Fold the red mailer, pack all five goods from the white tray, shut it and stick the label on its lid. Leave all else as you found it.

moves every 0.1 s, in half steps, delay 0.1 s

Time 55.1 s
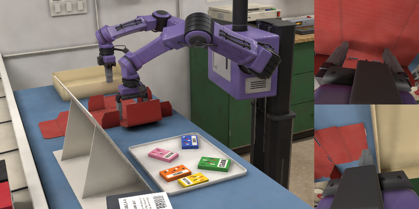C519 R441631701499600502461498592000e504570755 L472645626497600506592500539094e535554578

L502512499
L502510499
L501510497
L503510492
L507510486
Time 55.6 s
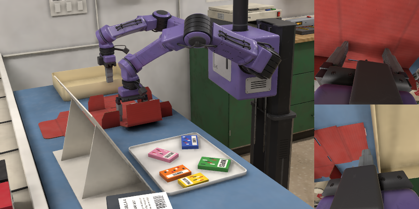C519 R441630701499600502461498592000e504570755 L471647626497600506592500539094e534555579

L512510474
L515510466
R500500496 L514510464
L510510471
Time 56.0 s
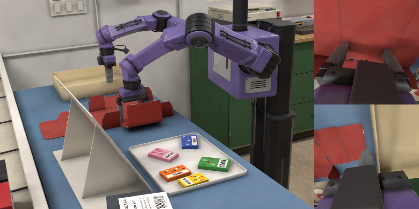C519 R441631701499600502461498592000e504570755 L473647624497600507592500539094e535554576

L507510481
hold
hold
R497500499 L501510497
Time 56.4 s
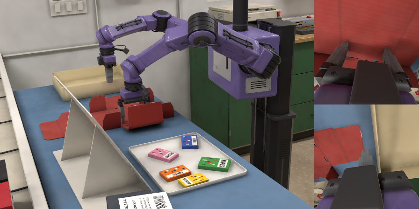C519 R442631701499600502461498592000e504570755 L474647620497600507592500539094e537553574

hold
R500516500
R500544504
R501570506500502500500 L501510497
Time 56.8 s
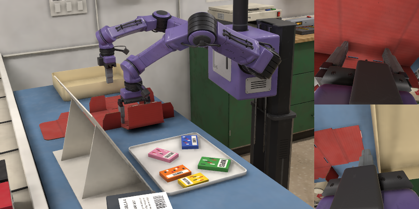C519 R441632701499600502461498592000e504571755 L474647620497600506592500539094e537553574

R502580508e494534507 L500510500
R500572504e496532506
R499554503e497524504
R501532497
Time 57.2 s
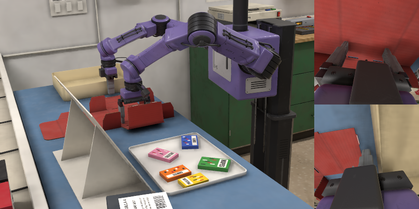C519 R442646702499600502462498592000e503576756 L474647620497600506592500539094e537553575

R502514490 L500512500
R506506484 L500514500
R508508479 L500518500
R506506480
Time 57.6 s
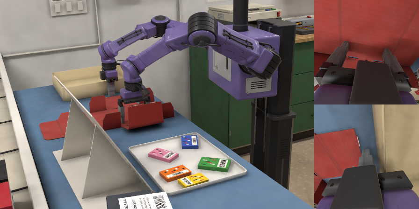C519 R442648701499600502462497592000e503577756 L474647620497600506592500539094e536553575

L500520500
R503490488494500496500
R506462480486500493500
R510438466480500490500
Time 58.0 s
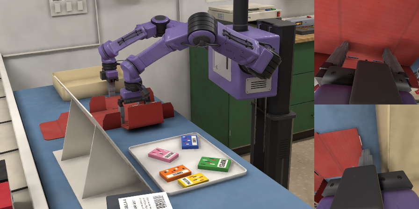C519 R443647700499600501462499593000e503577755 L474647620498600505592500539094e536554575

R517430448472500489500e505490506
R510458466 L500520500
R490508516495500498500
R479548543508500503500
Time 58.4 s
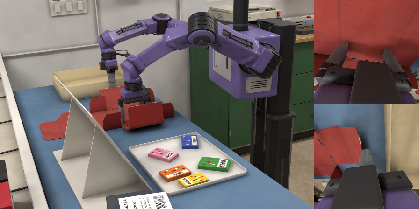C519 R445636696504599489462511592000e504574757 L474647620498600505592500539094e536553575

R481558535513500505500
R493550512513500505500
R498538496512500506500
R502526490508500503500
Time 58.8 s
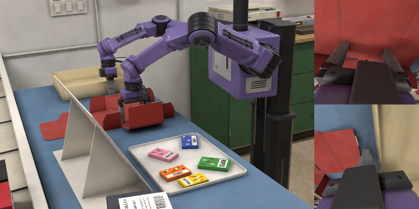C519 R442646701501600497462503593000e504577757 L474647620498600506592500539094e536553575

R502512486e494506492
R503504483
R502502486495500498500
R502490486483500493500
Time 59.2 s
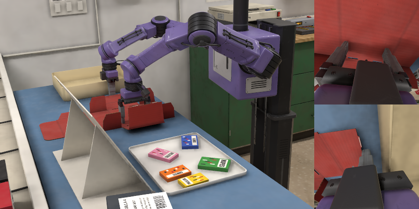C519 R443648699500600500462500593000e503577756 L474647620498600506592500539094e536553575

R505472482464500486500
R509456472450500479500
R513450463442500477500
R517452448450500479500e507516514
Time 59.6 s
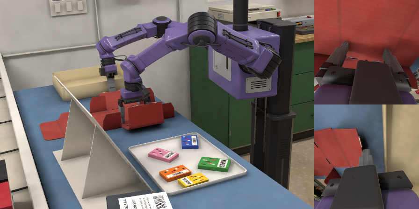C519 R444644698507598482463520591000e505578759 L474647620498600505592500539094e536553575

R522458434466500485500e502510504
R520470440483500493500
R511484464
hold
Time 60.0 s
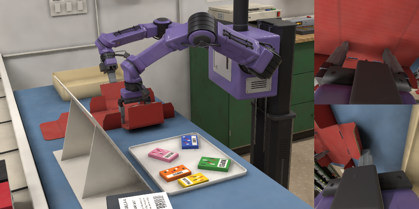C519 R448635687517589459466545583000e505580761 L474647620498600506592500539094e536553575

hold
hold
R512490461505500502500
R526478425511500504500
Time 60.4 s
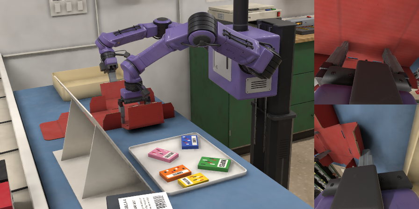C519 R448634686517589458467545583000e505580760 L474647620498600506592500539094e536553575

R541468392516498506500e479466450
R542468389519498507500
R540478397519500507500
R532494414517500507500
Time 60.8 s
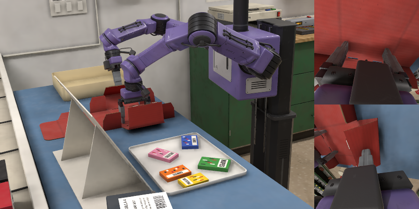C519 R456628668513594468464534587000e502574752 L474647620498600506592500539094e536554575

R516512450514500507500
R500526491512500506500
R482550533510500502500e498518510
R475570554510500502500e500530522
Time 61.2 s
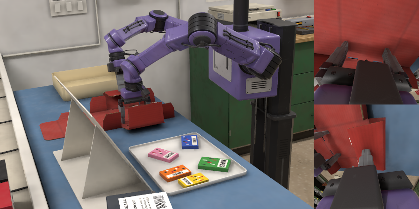C519 R459630660508597478463524590000e499569743 L474647620497600506592500539094e536554575

R475582550510500502500e498534519
R484572532510500502500e496524506
R491516513511500504500e497500495
R495452504513500505500
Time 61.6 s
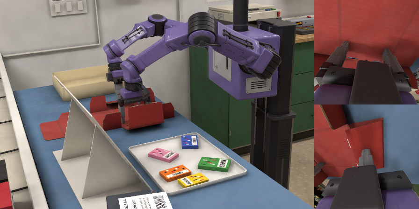C519 R456643668507598484463518591000e499574745 L474647620498600506592500539094e536553575

R495404504517500507500
R496390506519494507500
R500392504515472508500e512450483
R512402497511446508500e511466490
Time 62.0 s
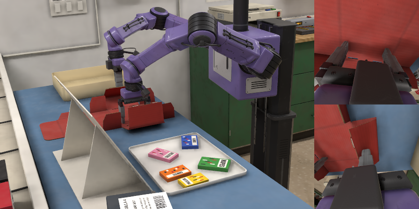C519 R456626670502600494460506591000e500565743 L474647620498600506592500539094e536553575

R545436483505428506500e508484503
R580468468502424504500e506492508
R604494457500424500500e504498509
R612502451497426499510e501502502
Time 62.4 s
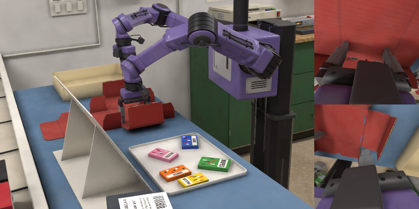C519 R466615666499600497424501565000e502561743 L474647620498600506592500539094e536553575

R614510450497428499509e496506495
R615514452497430499526e492510493
R614524457496432497500e489512485
R613532459496436497540e487516477
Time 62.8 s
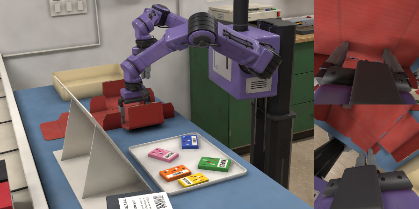C519 R489616657500600496403501523025e502562742 L474647620498600506592500539094e536553575

R614540461496440497529e484518470
R613542462497440499540e482520462
R613542462497442499530e481520451
R607540464496444497500e483518446
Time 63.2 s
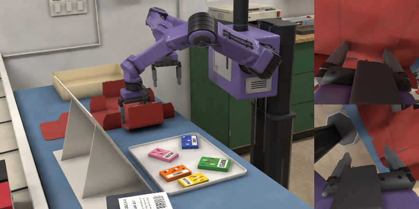C519 R511623650502600495402501483094e499564737 L474647620498600506592500539094e536553575

R570526475496462497500e488514461
R531512490e494510483
R504504498
hold
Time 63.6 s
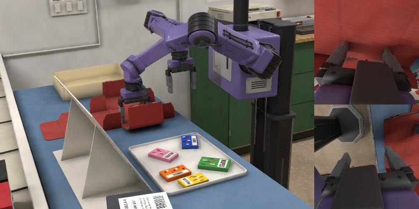C519 R523627646504600494408501462094e496567729 L474647620498600506592500539094e536553575

hold
hold
hold
R492502497
hold
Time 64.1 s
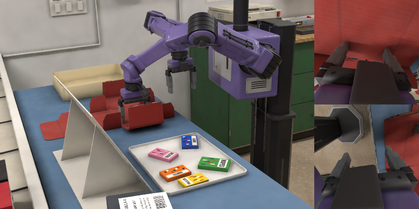C519 R523627646504600494407502462094e496567730 L474647620498600506592500539094e536553575

hold
hold
R496536497
R498572496
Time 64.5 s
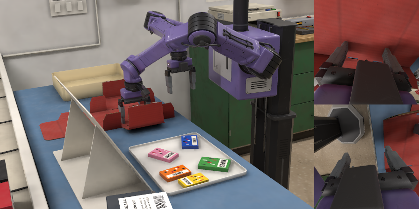C519 R522628646504600494407501462094e496568730 L474647620498600506592500539094e536553575

R498596496502500499500e484552485
R498592496e486556485
R499572498e490546489
R497548499
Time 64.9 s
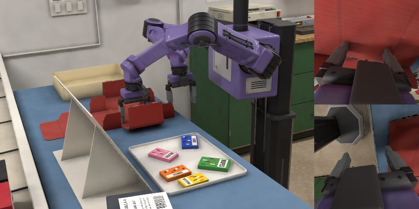C519 R523645645504600495408502462094e494576727 L474647620498600506592500539094e536553575

R492524497
R484510494
R479508492
R475508490
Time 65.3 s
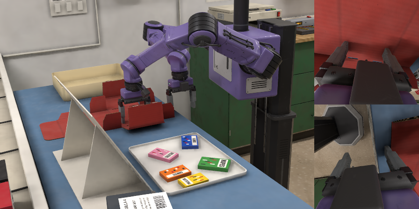C519 R522648645503600494407501462092e493579726 L474647620497600506592500539094e536554575

hold
R486504493
R483480493498498501500
R475452490497500504500e505476506
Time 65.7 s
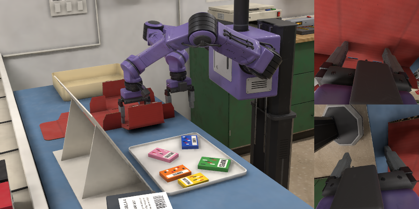C519 R521648645504600495407502462091e493579726 L474647620497600506592500539094e536554575

R458434482495500509500e507468506 L498520501
R450434479493500514500e507468506
R470438488490498520500
R487444500488498526500
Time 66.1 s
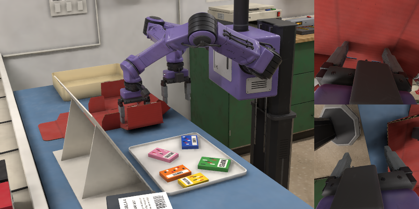C519 R516636643498600492407495463092e494573727 L474647620498600506592500539093e536554575

R447462505487498528500e510482531
R391484508489500528500e504512545
R377514534e503538567
R401536563e509546584
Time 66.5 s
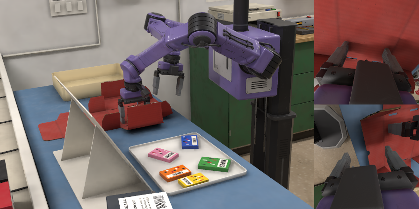C519 R503630643481597485410477463094e496570732 L474647620497600506592500539093e536554575

R435544573e515546582
R456542561
R474528534
hold
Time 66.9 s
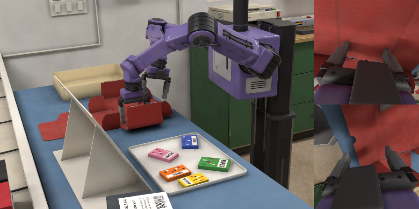C519 R492638656480597484410476463094e498578747 L474647620498600505592500539093e536554575

hold
R497502499
hold
R490514498
R480536494
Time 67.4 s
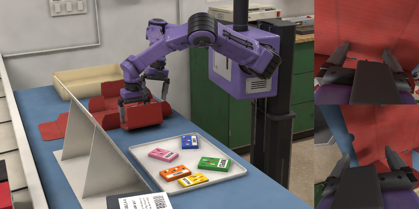C519 R491638656480597484410476463094e499579749 L474647620498600506592500539093e536554575

R472542491500498500500
R469528490
R473494491495498509500
R479460492490500520500e506492508
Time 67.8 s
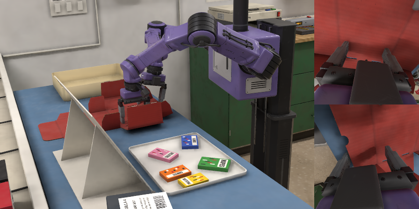C519 R488644655480597485411475463094e498582747 L474647620498600506592500539093e536554575

R475436490489500528500e508482512
R467430487491500522500e506480508
R456440483
R448456478502500495500
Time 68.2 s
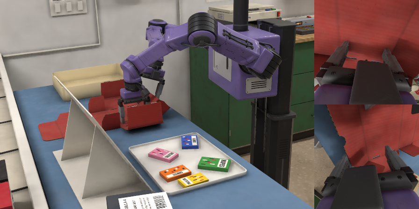C519 R483634654467592479415461464094e499579749 L474647620498600506592500539093e536554575

R441474475507500481500
R441492475509500476500
R452514479508500479500
R470536488507500486500e487520468
